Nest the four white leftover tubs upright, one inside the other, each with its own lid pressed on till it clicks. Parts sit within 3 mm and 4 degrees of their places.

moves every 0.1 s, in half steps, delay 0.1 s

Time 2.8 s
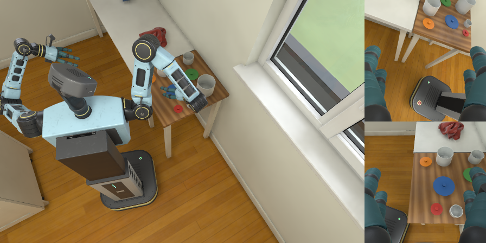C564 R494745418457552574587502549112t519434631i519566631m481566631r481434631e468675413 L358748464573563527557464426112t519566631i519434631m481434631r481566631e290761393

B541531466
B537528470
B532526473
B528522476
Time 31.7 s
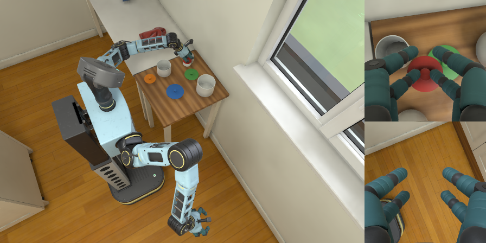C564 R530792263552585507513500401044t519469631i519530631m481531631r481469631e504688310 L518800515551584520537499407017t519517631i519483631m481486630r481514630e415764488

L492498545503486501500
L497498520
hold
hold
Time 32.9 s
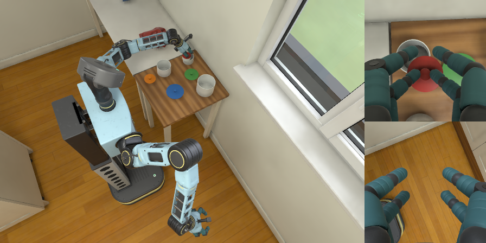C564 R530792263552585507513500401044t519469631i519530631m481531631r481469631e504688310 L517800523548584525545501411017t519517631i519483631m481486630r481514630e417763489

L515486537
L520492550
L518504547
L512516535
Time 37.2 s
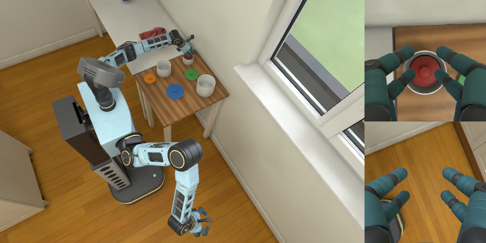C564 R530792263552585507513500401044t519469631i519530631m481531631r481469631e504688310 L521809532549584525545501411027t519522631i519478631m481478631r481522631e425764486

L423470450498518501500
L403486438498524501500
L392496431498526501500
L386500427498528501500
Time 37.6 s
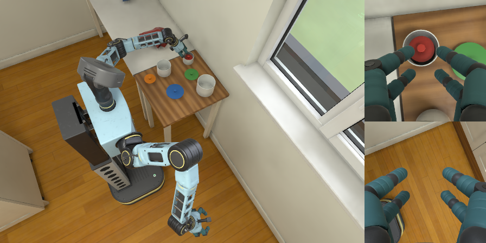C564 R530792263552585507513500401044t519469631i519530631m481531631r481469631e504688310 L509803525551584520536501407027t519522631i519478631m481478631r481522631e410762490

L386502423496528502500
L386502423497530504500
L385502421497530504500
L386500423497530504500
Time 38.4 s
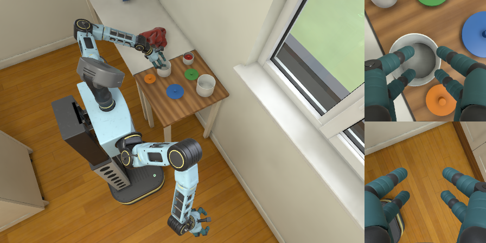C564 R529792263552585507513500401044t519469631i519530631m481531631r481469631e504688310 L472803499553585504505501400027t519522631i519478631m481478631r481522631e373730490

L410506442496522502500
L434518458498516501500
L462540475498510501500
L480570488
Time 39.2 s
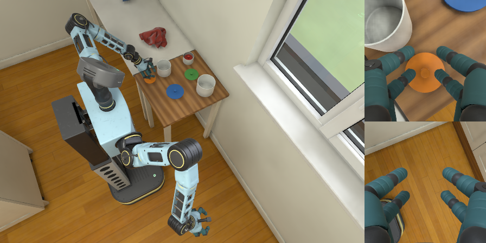C564 R530792263552585507513500401044t519469631i519530631m481531631r481469631e504688310 L456817489553585495491500400027t519522631i519478631m481478631r481522631e371718487

L497508499
hold
hold
L497514499
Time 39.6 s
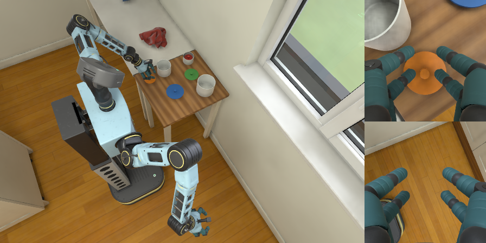C564 R529792263552585507513500401044t519469631i519530631m481531631r481469631e504688310 L456819489552585496491500400027t519522631i519478631m481478631r481522631e371721488

L498526501
L496526500
hold
L497504499
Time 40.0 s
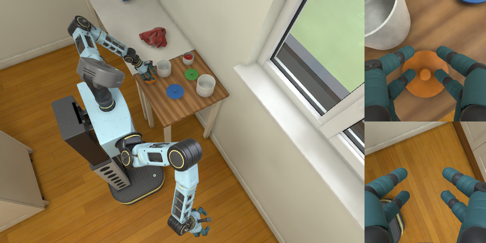C564 R529792263552585507513500401044t519469631i519530631m481531631r481469631e504688310 L456823489552585495491500400027t519522631i519478631m481478631r481522631e371723488

hold
hold
Lt500498499i500503499m500504499r500497499
Lt500491497i500513496m500515495r500486495
Lt500498500i500503500m500504499r500496499
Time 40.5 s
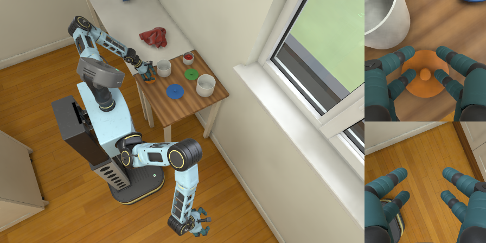C564 R529792263552585507513500401044t519469631i519530631m481531631r481469631e504688310 L456823489552585496491500400025t519521631i519480630m481480631r481520631e372724489

Lt500491497i500513495m500513495r500486495
Lt500486495i500520491m500521490r500478490
Lt500486494i500520490m500522489
Lt500496498i500508497m500516493r500485493
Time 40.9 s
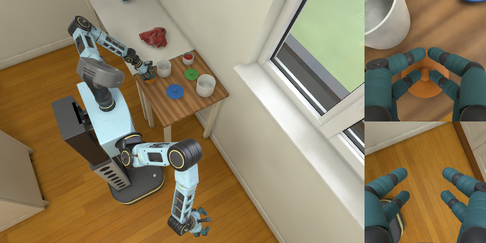C564 R529792263552585507513500401044t519469631i519530631m481531631r481469631e504688310 L456823489552585496491500400000t519508627i519496625m481487629r481513629e372724489

Lt500509504i500486506m500493503r500507503
L497506499m500489505r500511505
L497510499i500488505m500488505r500512505
L498512501m500489504r500511504
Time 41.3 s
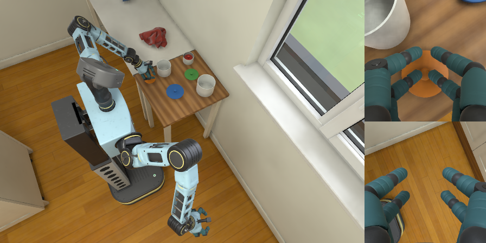C564 R529792263552585507513500401044t519469631i519530631m481531631r481469631e504688310 L456823489552585496491500400013t519516630i519486630m481485630r481515630e372724489

L500506500t500501501m500496502r500503501
Lm500498500r500501500
Lm500499500
Lr500501500
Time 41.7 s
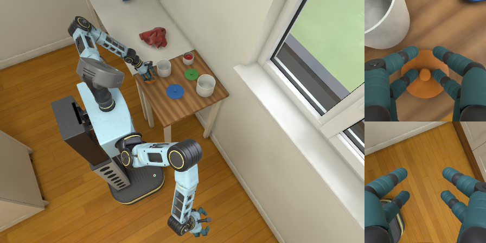C564 R529792263552585507513500401044t519469631i519530631m481531631r481469631e504688310 L456824489552585496491500400018t519517631i519483631m481481631r481518631e372724489

Lr500500501
Lm500507500r500493500
Lm500512496r500488496
Lm500511496
Lm499506498r499494497
Lm499506498r499494497
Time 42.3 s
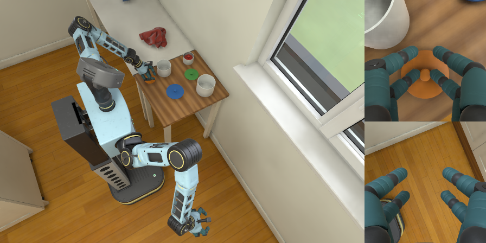C564 R529792263552585507513500401044t519469631i519530631m481531631r481469631e504688310 L456824489552585495491500400018t519517631i519483631m481485631r481515631e372725489

Lm499505499r499494498
Lm499504499r499494498
hold
hold
hold
Lm500512495r500488495
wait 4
Lm500511496
hold
hold
hold
L497486499
L497468499
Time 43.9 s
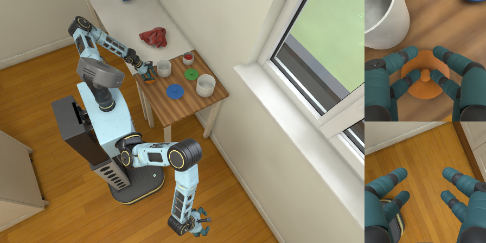C564 R530792263552585507513500401044t519469631i519530631m481531631r481469631e504688310 L456824489552585496491500400018t519517631i519483631m481486630r481515630e372725489

L498432501
L500404500
L508382502500498500500
L519376510500496500500
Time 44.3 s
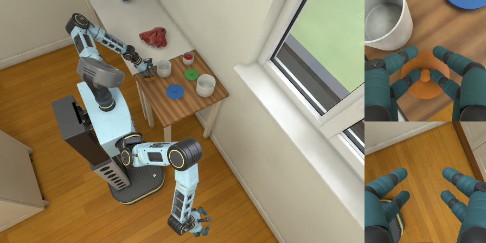C564 R529792263552585506513499401044t519469631i519530631m481531631r481469631e504688310 L456815490552585496492500400018t519517631i519483631m481486630r481514630e370717486

L544388526500490500500
L568410543500484500500
L590440558497480499500
L604468567499478498500
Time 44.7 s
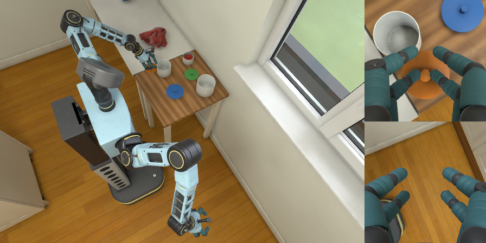C564 R529792263552585507513500401044t519469631i519530631m481531631r481469631e504688310 L462796493552585499496501400018t519517631i519483631m481486630r481514630e369710483

L611486572501474497500
L610494577501470497500e569736540
L607496581501468497500e595734517
L608498578501468497500
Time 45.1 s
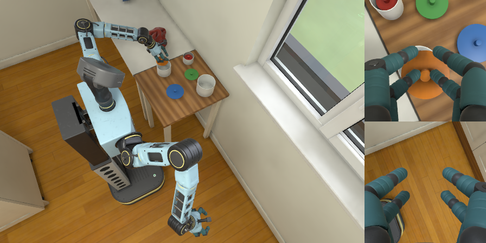C564 R530792263552585507513500401044t519469631i519530631m481531631r481469631e504688310 L480792505552586504509500400018t519517631i519483631m481486630r481514630e376735492

L615502570502470499500
L617506566503472501500
L614520564504474500500
L606538561504474500500
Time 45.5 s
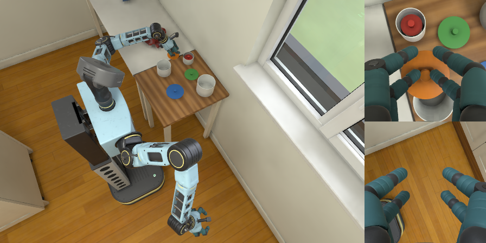C564 R529792263552585507513500401044t519469631i519530631m481531631r481469631e504688310 L498793518551585512526498403018t519517631i519483631m481486630r481514630e398761491

L597560557504476500500
L586574554504478500500
L569572544506482499500
L552558533506486499500
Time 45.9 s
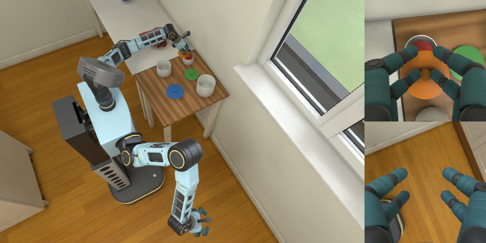C564 R530792263552585506513500401044t519469631i519530631m481531631r481469631e504688310 L515801529548586518539498408018t519517631i519483631m481486630r481514630e419764487

L530534518
L514516509504496498500
hold
hold
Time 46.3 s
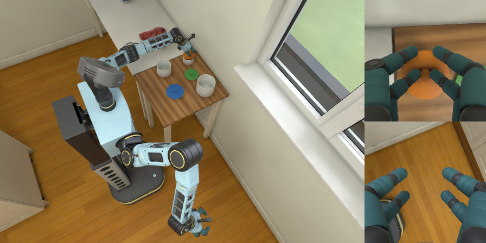C564 R530792263552585507513500401044t519469631i519530631m481531631r481469631e504688310 L522809533546586523544500410018t519517631i519483631m481486630r481514630e429764484

hold
hold
hold
L497502499
L496504500
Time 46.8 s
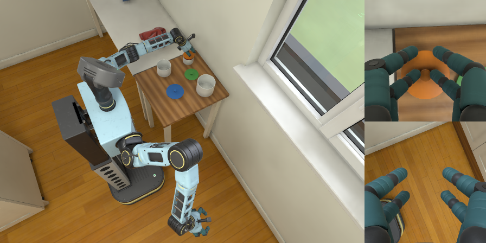C564 R530792263552585507513500401044t519469631i519530631m481531631r481469631e504688310 L522809533547585523545500410018t519517631i519483631m481486630r481514630e429764484

L496508500
L497510499
L497512499
L499512498
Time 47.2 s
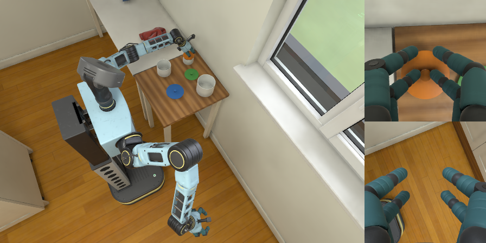C564 R530792263552585507513500401044t519469631i519530631m481531631r481469631e504688310 L522811533547585523545500410018t519517631i519483631m481486630r481514630e429764484

L497510499
L497510499
L497514499
L497518499
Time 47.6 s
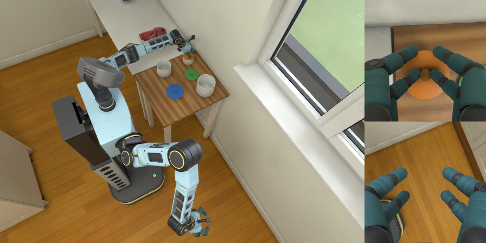C564 R529792263552585507513500401044t519469631i519530631m481531631r481469631e504688310 L522812533547585524544500410018t519517631i519483631m481486630r481514630e429765483

L497522499
L498524501
L498528501
L498530501
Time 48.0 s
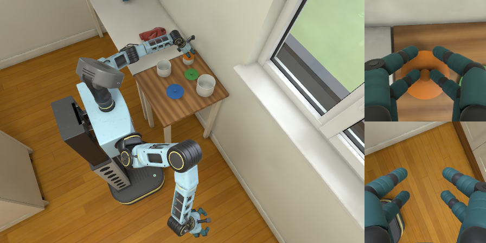C564 R529793263552585507513500401044t519469631i519530631m481531631r481469631e504688310 L522813533547585524544500410018t519517631i519483631m481486630r481514630e429765483

R500498504 L499502503
hold
hold
hold
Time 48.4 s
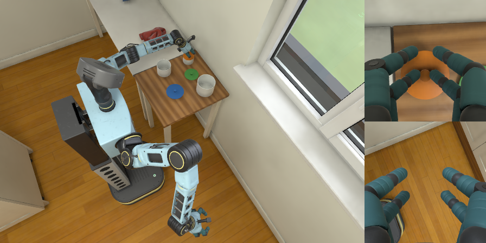C564 R530793263552585507513500401044t519469631i519530631m481531631r481469631e504688310 L522813533547585523544500410018t519517631i519483631m481486630r481514630e430765483

hold
hold
L495492498
L490478494
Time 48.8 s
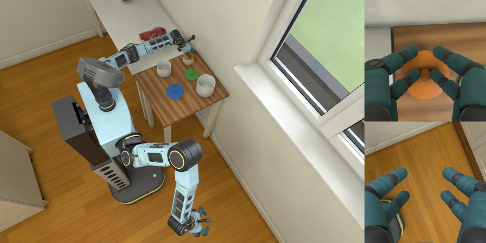C564 R530792263552585507513500401044t519469631i519530631m481531631r481469631e504688310 L522812533547585523544500410018t519517631i519483631m481486630r481514630e429765483

L476452486500498500500
L457428475
L435414464500496500500
L421410454500494500500
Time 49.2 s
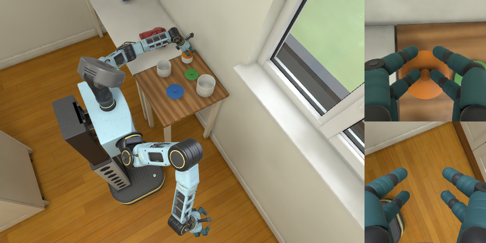C564 R530792263552585507513500401044t519469631i519530631m481531631r481469631e504688310 L518805531547585524545500411018t519517631i519483631m481486630r481514630e424764486

L411416448498494501500
L406426444498494501500
L401444442498492501500e399478516
L401464442498492501500e399470511
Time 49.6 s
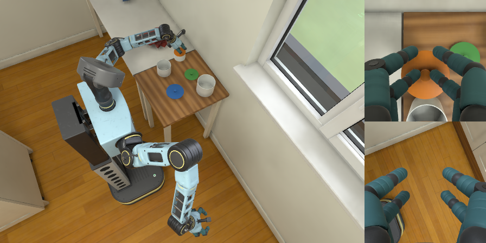C564 R529792263552585507513500401044t519469631i519530631m481531631r481469631e504688310 L504791523546585526549501413018t519517631i519483631m481486630r481514630e407762491

L416488450
L439504462
L465510478496498502500
hold
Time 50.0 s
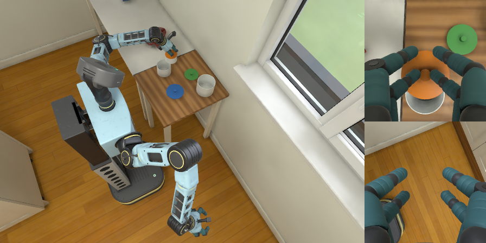C564 R529792263552585507513500401044t519469631i519530631m481531631r481469631e504688310 L491789515546585528552500414018t519517631i519483631m481486630r481514630e392757492

hold
L496498497
hold
hold
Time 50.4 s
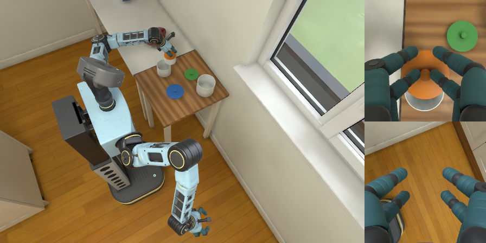C564 R530792263552585507513500401044t519469631i519530631m481531631r481469631e504688310 L490790514545585527552500415018t519517631i519483631m481486630r481514630e390756492

hold
L487492493
L475484486
L454478477
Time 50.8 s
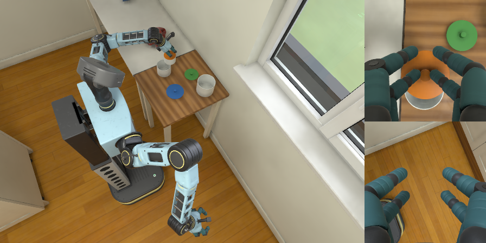C564 R530792263552585507513500401044t519469631i519530631m481531631r481469631e504688310 L489789514545585527552500415018t519517631i519483631m481486630r481514630e390755492

L441478470
L445490470
L460508476
L476532485
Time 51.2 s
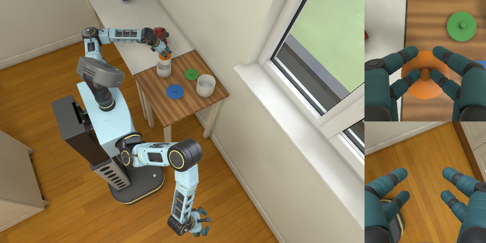C564 R529792263552585507513500401044t519469631i519530631m481531631r481469631e504688310 L481786509545585528552500415018t519517631i519483631m481486630r481514630e380745492

L489554492
L495576498
L497588499
L497588499
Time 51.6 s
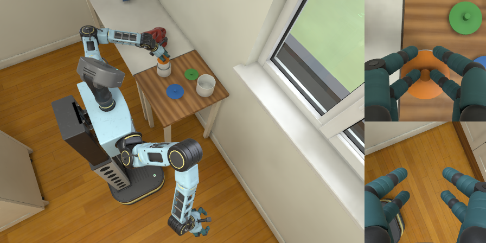C564 R530792263552585507513500401044t519469631i519530631m481531631r481469631e504688310 L479796508545585527552500415018t519517631i519483631m481486630r481514630e378742492

L496580497
L496558497
L496540497
hold
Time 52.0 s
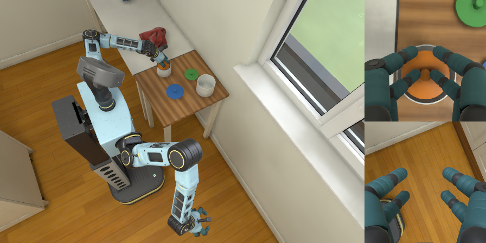C564 R530792263552585507513500401044t519469631i519530631m481531631r481469631e504688310 L479809508545585527552500415018t519517631i519483631m481486630r481514630e379748491

L497508499
hold
hold
hold
hold
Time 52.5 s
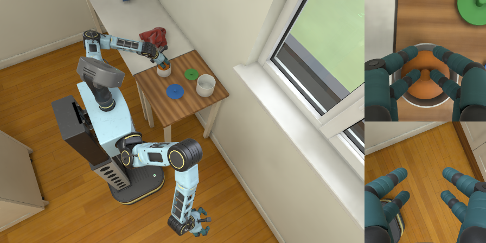C564 R530792263552585507513500401044t519469631i519530631m481531631r481469631e504688310 L479811508545585527552500415018t519517631i519483631m481486630r481514630e379749491

L499498498
L501500497
L501504497
L501506497
L499508498
L499510498
